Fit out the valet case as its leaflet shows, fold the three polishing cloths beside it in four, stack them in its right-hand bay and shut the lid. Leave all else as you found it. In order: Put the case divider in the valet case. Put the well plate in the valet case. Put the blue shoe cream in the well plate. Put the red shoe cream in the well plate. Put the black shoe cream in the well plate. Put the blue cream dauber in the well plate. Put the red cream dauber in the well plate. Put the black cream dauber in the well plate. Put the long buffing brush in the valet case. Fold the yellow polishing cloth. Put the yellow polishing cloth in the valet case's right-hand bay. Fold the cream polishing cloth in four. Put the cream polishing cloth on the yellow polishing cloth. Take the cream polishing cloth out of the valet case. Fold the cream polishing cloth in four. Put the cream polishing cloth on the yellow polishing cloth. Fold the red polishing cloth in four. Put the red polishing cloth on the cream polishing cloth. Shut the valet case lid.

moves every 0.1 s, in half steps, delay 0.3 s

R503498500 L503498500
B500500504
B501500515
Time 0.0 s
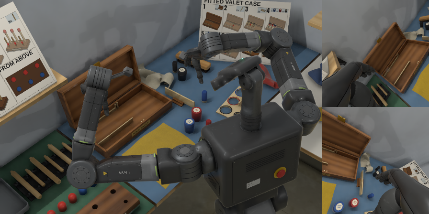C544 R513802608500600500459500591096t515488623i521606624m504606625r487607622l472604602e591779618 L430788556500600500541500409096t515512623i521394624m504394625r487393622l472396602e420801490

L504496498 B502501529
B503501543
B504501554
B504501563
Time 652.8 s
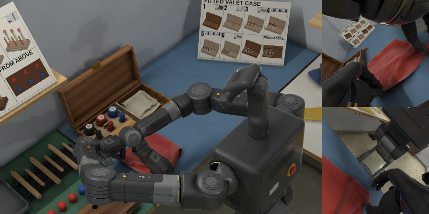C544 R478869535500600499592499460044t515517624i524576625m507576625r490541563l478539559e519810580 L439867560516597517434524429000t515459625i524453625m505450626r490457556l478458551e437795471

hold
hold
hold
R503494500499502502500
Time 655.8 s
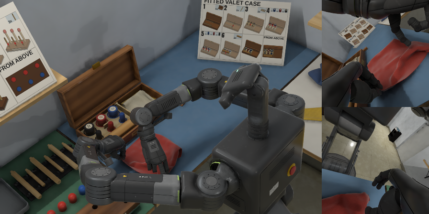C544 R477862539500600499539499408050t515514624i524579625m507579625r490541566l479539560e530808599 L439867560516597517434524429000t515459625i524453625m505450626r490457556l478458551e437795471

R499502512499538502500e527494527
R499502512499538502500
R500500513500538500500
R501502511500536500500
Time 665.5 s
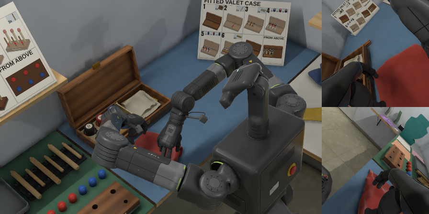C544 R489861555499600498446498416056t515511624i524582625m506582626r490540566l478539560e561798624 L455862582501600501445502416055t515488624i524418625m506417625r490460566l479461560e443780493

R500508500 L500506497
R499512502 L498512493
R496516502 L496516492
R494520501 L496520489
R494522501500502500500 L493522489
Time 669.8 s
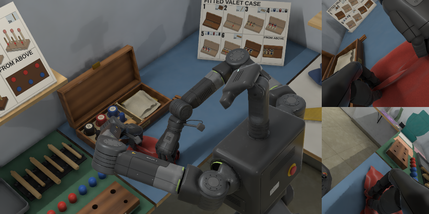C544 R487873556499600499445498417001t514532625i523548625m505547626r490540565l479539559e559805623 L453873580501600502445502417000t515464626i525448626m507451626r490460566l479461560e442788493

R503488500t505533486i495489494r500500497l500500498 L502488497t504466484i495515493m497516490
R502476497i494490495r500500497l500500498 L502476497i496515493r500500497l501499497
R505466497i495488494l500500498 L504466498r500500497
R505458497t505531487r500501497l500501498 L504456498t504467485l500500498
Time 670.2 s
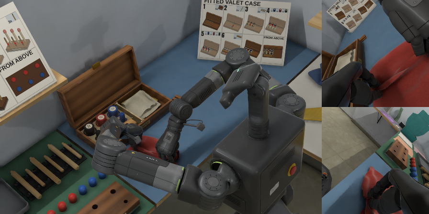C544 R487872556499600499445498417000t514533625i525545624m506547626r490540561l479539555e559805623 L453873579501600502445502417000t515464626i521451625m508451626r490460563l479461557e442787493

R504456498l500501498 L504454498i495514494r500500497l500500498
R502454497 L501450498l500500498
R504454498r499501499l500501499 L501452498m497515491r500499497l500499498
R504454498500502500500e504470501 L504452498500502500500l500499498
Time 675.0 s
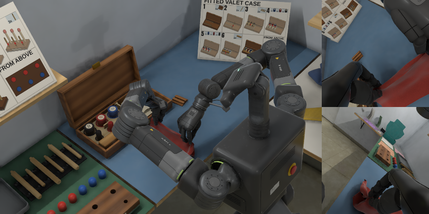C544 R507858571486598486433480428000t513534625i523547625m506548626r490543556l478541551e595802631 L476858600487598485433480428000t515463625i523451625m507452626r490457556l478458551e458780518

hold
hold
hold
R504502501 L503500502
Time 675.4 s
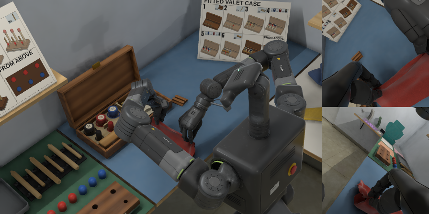C544 R507859572485598485433479428000t514534625i523547625m506548626r490543556l478541551e597803631 L477859601486598485433479428000t515463625i523451625m507452626r490457556l478458551e459781520

R509504505 L508504506
R514508511497500500500 L511508511499500502500
R517512514496500502500 L516510515498500503500
R522516520498500503500 L521516519498500503500
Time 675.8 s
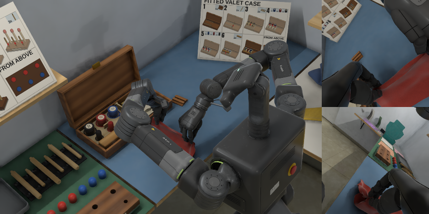C544 R508859572486598485433480428000t514534625i523547625m506548626r490543556l478541551e597803631 L477860601486598485433480428000t515463625i523451625m507452626r490457556l478458551e459781520

R525518523496500505500 L524518524496500505500
R527520524495500503500 L526518525496500505500e527534537
R529520525495500503500 L527518527496500505500e525542530
R527518527496500505500 L525518527496500505500e528544529
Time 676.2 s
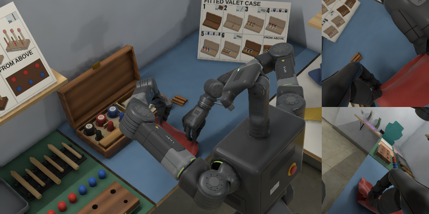C544 R511862576484597483434477429000t514534625i523547625m506548626r490543556l478541551e603805630 L481863605485597483434477429000t515463625i523451625m507452626r490457556l478458551e463783524

R526516525496500505500 L525516527496500505500e534540532
R524516521495500503500 L523514523496500505500e533534529
R521512519 L521510519496500505500i496515493e533528526
R517508514499500502500 L514506514e525522517
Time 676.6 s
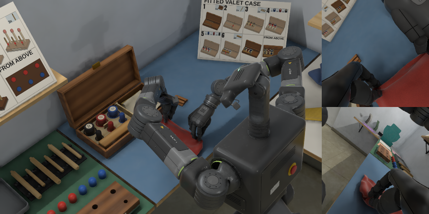C544 R517866582480596480435472430000t513535625i523547625m506548626r490543556l478541551e612809628 L486867611481596480435472430000t515463625i523451625m507452626r490457556l478458551e468790531

R512506507499500502500 L509504507e516518512
R506502502 L503502502
hold
hold
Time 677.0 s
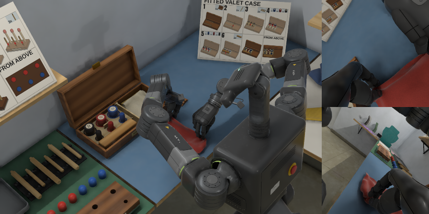C544 R521869586478595478435469430000t513535625i523547625m506548626r490543556l478541551e618811627 L490869615479595477435469430000t516463625i523450625m507452626r490457556l478458551e474796536

L500496497
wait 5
Rt505529487m498486491 Lt503468486i496514494m497514492
Rt503518493i499497498m500497495r500499502l500499501 Lt502481492i499504498m499503496r500501502l500501501
Rt502497499i502517503m500514499r500499504l500499503 L498498499t500504498i500488501m500487499r500501504l501502505
Rt501484500i501524501m500525500r500498508l500499505 Lt499518499i501474501m500476499r500502508l500501506
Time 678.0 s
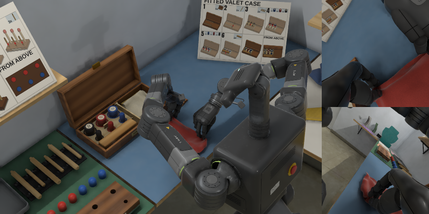C544 R521869586478595477435469430000t514535625i523547625m506548626r490543556l478541551e618811626 L491870615479595477435469430000t516463625i523450625m507452626r490457556l478458551e475797536

Rt501479501i500524500m499521501l501499504 Lt499522500i501475499m499479500r500501504l500501504
Rt500485500m500515500r500500504 Lt499516500i499484498m499484500r500500502
Rt500495500r500500502l500500502 Lt500506500i499495499m499493500r500500502l500500502
Rm500502500r500500502l500500502 Lt500501500
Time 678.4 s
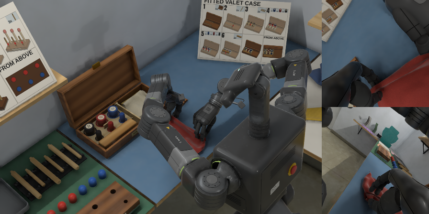C544 R521869586479595477435469430024t515527624i525566627m507566625r490541562l478540555e618811626 L490870616479595478435469430022t516472624i525434627m507435625r490459562l478460556e475797537

Ll501500502
Rl501500502 Lr500500502
Lr500501501
R501498498 L501496498499500502500r500501501e504510501
Rl500499501 Le503516502
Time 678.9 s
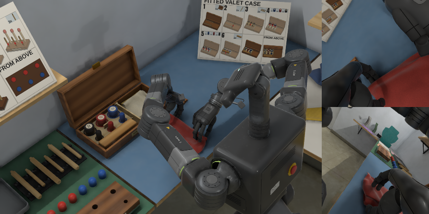C544 R521869586478595477435469431043t515518624i524576626m506575625r490540566l478540558e618811627 L490870616479595477435469430043t515482624i524424625m506424625r490459565l478460559e475797537

R503498500 L504498498
hold
R501496498 L503498500e504512501
R501496498 L503496500e503514500
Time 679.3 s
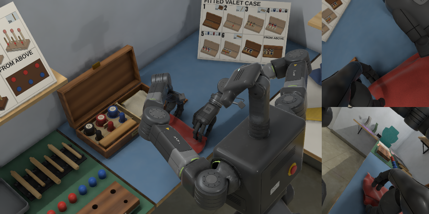C544 R521869587478595477435469430043t515518624i524576626m506575625r490540566l479539560e619811626 L490870616479595477435469430043t515482624i524424625m506424625r490460566l479460559e475799537

R502498501 Le502512501
R502498501
L501498498
Le504512501
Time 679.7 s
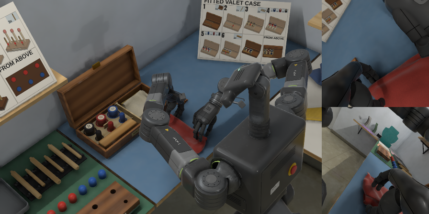C544 R522869587478595477435469430043t515518624i524576626m506575625r490540566l478539560e619811626 L491869616479595477435469430043t515482624i524424625m506424625r490460566l479460559e475801537

hold
hold
hold
hold
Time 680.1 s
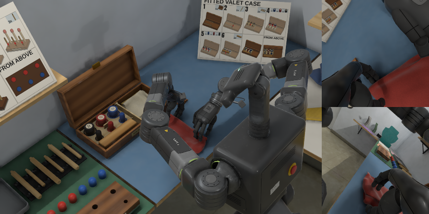C544 R522869587478595477435469430043t515518624i524576626m506575625r490540566l478539560e619811626 L491869616479595477435469430043t515482624i524424625m506424625r490460566l479460559e475802537

hold
hold
R500496497 L500496497
L498496496
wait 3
R500494497 L500492497
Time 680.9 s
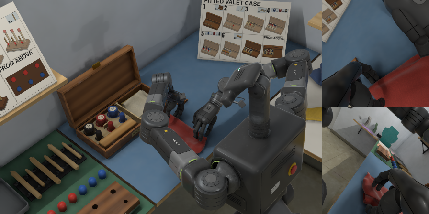C544 R522869587478595477435469430043t515518624i524576626m506575625r490540566l478539560e619811626 L491869616479595477435468430043t515482624i524424625m506424625r490460566l479460559e475803537

R501488498 L501486496
R503478500 L501478496e497500498
R504472501 L501472496e497500498
R504468501 L500470497e498498499
R504470501 L500468497e500494500
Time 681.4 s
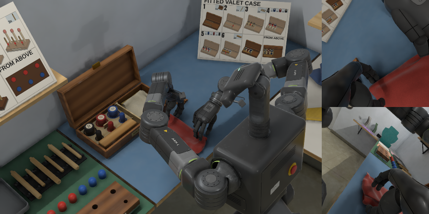C544 R522868587478595477435469430043t515518624i524576626m506575625r490540566l478539560e619810626 L491868616479595477435468430043t515482624i524424625m506424625r490460566l479460559e475802536

R503476500 L500476497e502498501
R500482500 L500482497e503500502
hold
hold
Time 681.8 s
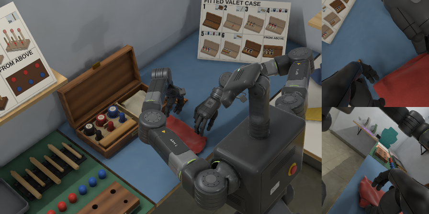C544 R523862588478595477435469431043t515518624i524576626m506575625r490540566l478539560e621809626 L491862616479595477435469430043t515482624i524424625m506424625r490460566l479460559e474801536

R501498498
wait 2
R500496497501504498500t500495500i500505500m500506500 L496492492501500498500
R498494499501510498500t500492500i500507500m500508500 L490486484504500498500
R500492500502518497500 L481480475505498497500
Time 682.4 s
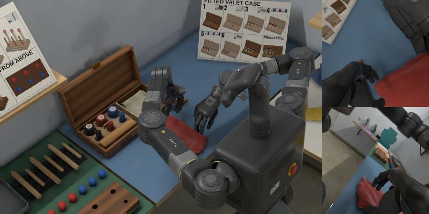C544 R523860588478595477435469431043t515518624i524576626m506575625r490540566l478539560e622808626 L491861616479595477435468430043t515482624i524424625m506424625r490460566l479460559e473801536

R499490502504522495500 L476476469505496494500
R500488503505528494500 L470470461506494492500
R501486506503534492500 L463466456508494493500
R499484504503538492500 L460462453508494493500
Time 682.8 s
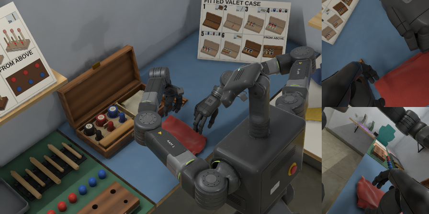C544 R523860589478595480430470435056t515512624i524582626m506582625r490540566l478539560e623807625 L489859614480596479435471430043t515482624i524424625m506424625r490460566l479460559e469800532

R499486504505538494500 L461462452508494493500
R499486504505536494500e505482497 L461464452509494492500
R499486504503536492500 L463466450509494492500
R495488503503538492500 L468468447508492493500
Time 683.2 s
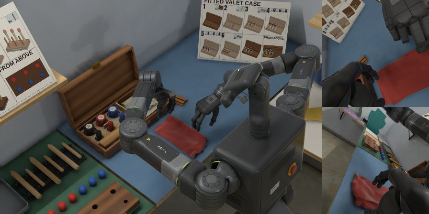C544 R523858591480597487415476452058t515510624i524583626m506583625r490540566l478539560e627804624 L482852605485597483437478426043t515482624i524424625m506424625r490460566l479460559e457798521

R489492501503538492500 L472472445505490497500
R482496501501538493500 L476476440502486497500
R474498500499538494500 L478480434502484497500
R471500498499538494500 L478482434505484497500
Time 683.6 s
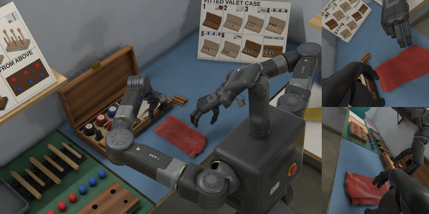C544 R522855592482598495405481476058t515510624i524583626m506583625r490540566l478539560e628801624 L474846596491599489440486421043t515482624i524424625m506424625r490460566l479460559e447796507

R471500498499538494500 L479482436505484497500
R471500498499538494500 L481480434504482498500
R473500499498538496500 L482480435504482498500
R473500499498538496500e430500511 L479482436504484498500
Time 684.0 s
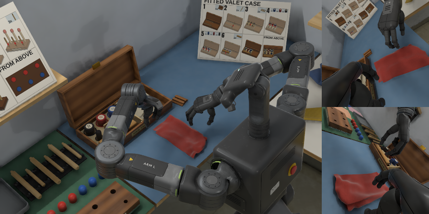C544 R518855593486599499401486502058t515510624i524583626m506583625r490540566l478539560e619802627 L470841583494599492449490415043t515482624i524424625m506424625r490460566l479460559e441794492

R473500499499536494500 L481482437502484497500e495470425
R470500499499536494500 L479480436504484498500e506422421
R473502499499538494500 L481482437504484498500e521400422
R474500500499538494500 L481478437505484497500e527414424
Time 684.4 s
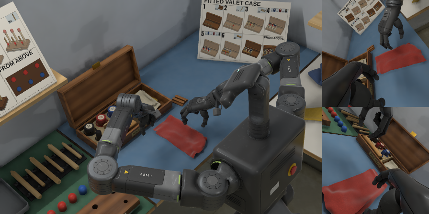C544 R512856593490599501405490529058t515510624i524583626m506583625r490540566l478539560e606804630 L465838570496600494459493409043t515482624i524424625m506424625r490460566l479460559e437792476

R476502499498536493500 L481482437504484495500e527438430
R476500499499532494500 L483482444504484498500e527454437
R480500500499526494500 L487486455503488500500e522468449
R487502500500520497500 L492490465501492498500e516482464
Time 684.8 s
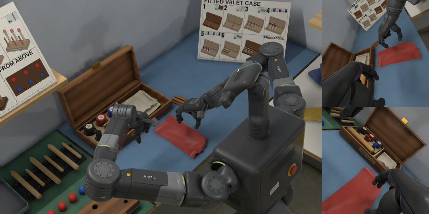C544 R506857593494600502416494554058t515510624i524583626m506583625r490540566l478539560e590805631 L461834557498600497470497405043t515482624i524424625m506424625r490460566l479460559e441776460

R492498501501514498500 L496490476500494500500e511488476
L500494487500496500500e506496487
R500498500500502500500 Le502498497
hold
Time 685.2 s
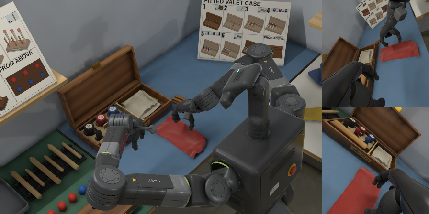C544 R502857593498600502428498570058t515510624i524583626m506583625r490540566l478539560e579805629 L458832547500600500479500402043t515482624i524424625m506424625r490460566l479460559e445768448

hold
hold
hold
hold
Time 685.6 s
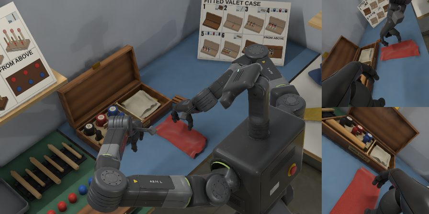C544 R501857593499600502430498572058t515510624i524583626m506583625r490540566l478539560e577805629 L458831546500600500481500402043t515482624i524424625m506424625r490460566l479460559e446768446

R504500501
hold
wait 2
R500502500
R499508502
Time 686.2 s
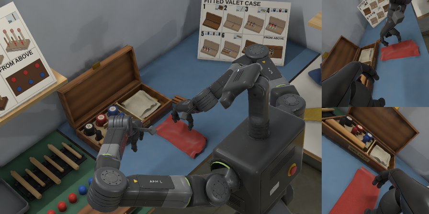C544 R501857594499600502430498572058t515510624i524583626m506583625r490540566l478539560e578805629 L458831546500600500481500402043t515482624i524424625m506424625r490460566l479460559e446768446

R499514502
R499518502
R496522502500498500500
R495524503 L503498500
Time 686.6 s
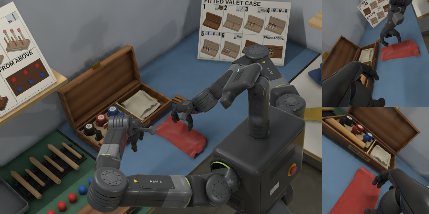C544 R501859594499600502430498572058t515510624i524583626m506583625r490540566l478539560e578806629 L458831546500600500481500402043t515482624i524424625m506424625r490460566l479460559e446768446

R496526502
R496524502
R499526502
R500526500
